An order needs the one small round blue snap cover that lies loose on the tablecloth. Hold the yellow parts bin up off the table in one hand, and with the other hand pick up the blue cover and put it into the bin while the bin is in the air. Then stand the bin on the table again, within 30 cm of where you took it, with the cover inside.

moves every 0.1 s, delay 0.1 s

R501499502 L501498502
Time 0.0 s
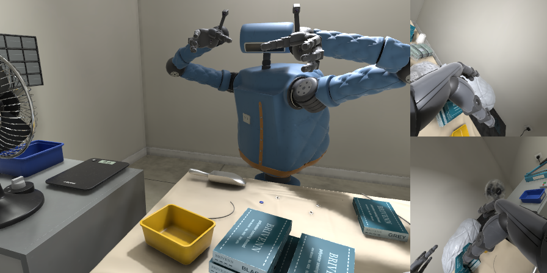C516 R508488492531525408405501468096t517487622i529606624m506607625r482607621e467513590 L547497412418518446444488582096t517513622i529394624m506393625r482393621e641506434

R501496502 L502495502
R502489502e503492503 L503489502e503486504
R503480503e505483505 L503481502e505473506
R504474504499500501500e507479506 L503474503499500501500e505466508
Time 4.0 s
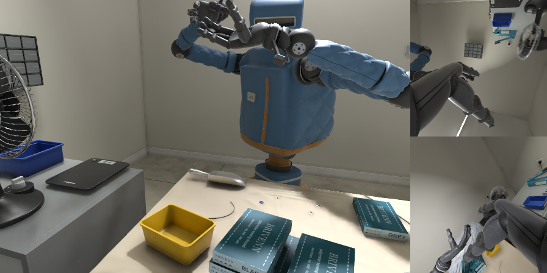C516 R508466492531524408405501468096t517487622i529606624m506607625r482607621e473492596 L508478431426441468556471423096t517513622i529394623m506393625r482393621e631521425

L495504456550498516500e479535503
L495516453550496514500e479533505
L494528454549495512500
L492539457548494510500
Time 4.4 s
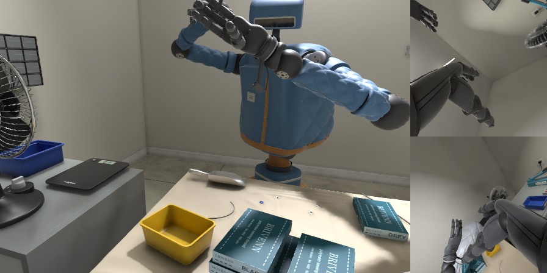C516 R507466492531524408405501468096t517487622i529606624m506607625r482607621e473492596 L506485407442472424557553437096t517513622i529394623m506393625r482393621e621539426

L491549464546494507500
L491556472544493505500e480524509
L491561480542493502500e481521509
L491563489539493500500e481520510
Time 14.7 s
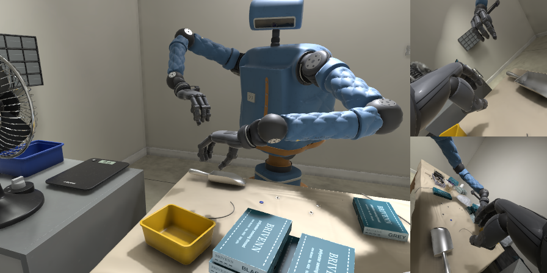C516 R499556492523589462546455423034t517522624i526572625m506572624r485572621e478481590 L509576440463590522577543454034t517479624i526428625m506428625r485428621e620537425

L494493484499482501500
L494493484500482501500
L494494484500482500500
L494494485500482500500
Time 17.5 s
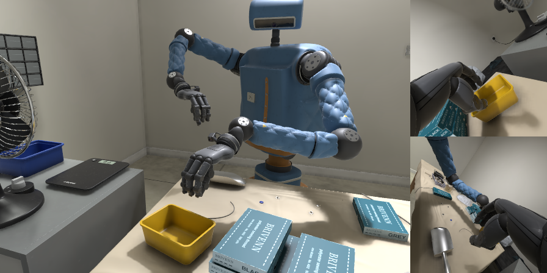C516 R499556492523589462546455423034t517522624i526572625m506572624r485572621e478481590 L496583406471589465556546569034t517479624i526428625m506428625r485428621e603561438

L498522495
L497526495
L497527496
L498525497t500497500i500503500m500503500r500503500
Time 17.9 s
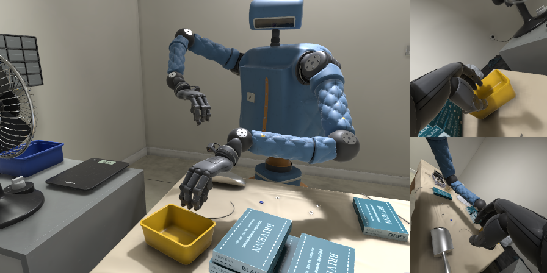C516 R499556492523589462546455423034t517522624i526572625m506572624r485572621e478481590 L495593403471589465556545569034t517479624i526428625m506428625r485428621e602565441

L498520499t500495500i500505500m500505500r500505500
L499514499t500495500i500505500m500506500r500505500
L500507500t500496500i499505500m500505500r500505500
Lt500496500i500504500r500504500
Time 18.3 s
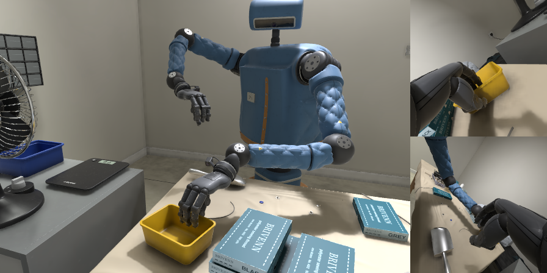C516 R499556492523589462546455423034t517522624i526572625m506572624r485572621e478481590 L494602402471589465556545569025t517474624i525433625m506433625r486432621e601567443

Lt500498499i500502499m500501499
Lt500492498i500505499m500503499r501506500
Lt500497500i500505500m500505500
Li500503501r501506500
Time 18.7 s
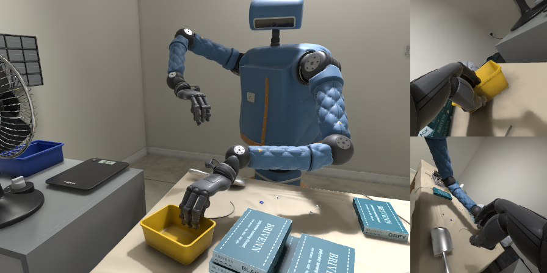C516 R499556492523589462546455423034t517522624i526572625m506572624r485572621e478481590 L494602402471589465556545569015t517469622i525437624m506437624r486438621e601567443

Lt500500501i500503500m500504500r501506500
Lt500498501i500505500m500505500r501506500
Lt500496500i499505500m500505500r501506500
Lt500496500i500505500m500505500
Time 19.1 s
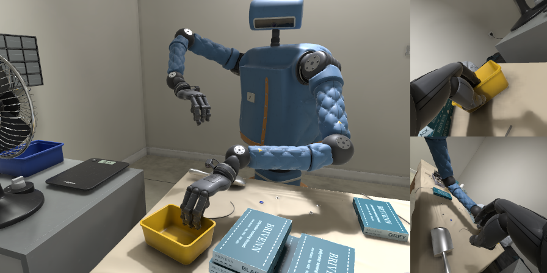C516 R499556492523589462546455423034t517522624i526572625m506572624r485572621e478481590 L494602402471589465556545569010t517468623i525441625m506441624r487444621e601567443

Lt500495500i499505500m500505500
Lt500495500i500505500m500504500
Lt500495498i500503498m500501499r500504499
Lt501488495i500506496m500502498
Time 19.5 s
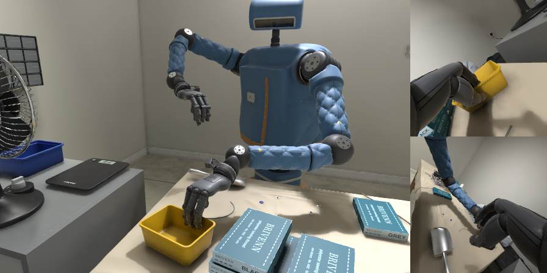C516 R499556492523589462546455423034t517522624i526572625m506572624r485572621e478481590 L494602402471589465556545569001t517465624i524446625m506447625r487448622e601567443

Lt502481492i499509495m500503497r500504498
L500496502i499510496
L500487502i499511496m500504498
L501478503500501500500t502484494
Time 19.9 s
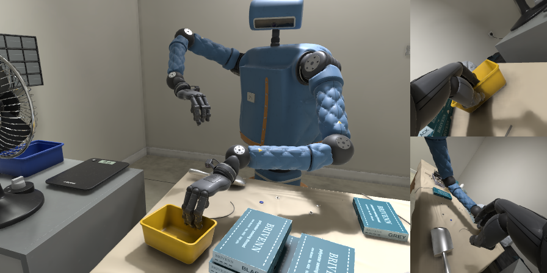C516 R499556492523589462546455423034t517522624i526572625m506572624r485572621e478481590 L494602402471589465556545569000t517462623i524446624m506448623r487450621e601567442

L503474505500506500500r500501499
L504474508500512500500e513481483
L505477509500516500500
L505482510500518500500
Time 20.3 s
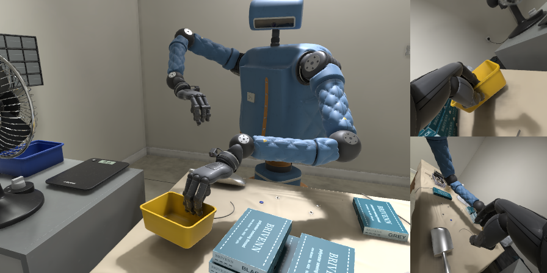C516 R499556492523589462546455423034t517522624i526572625m506572624r485572621e478481590 L495591404467589469565545561000t517462623i524447624m506448623r487449620e607559436

L506486511500519500500
L507487512500519500500
L507488514500519499500
L507490515500519499500
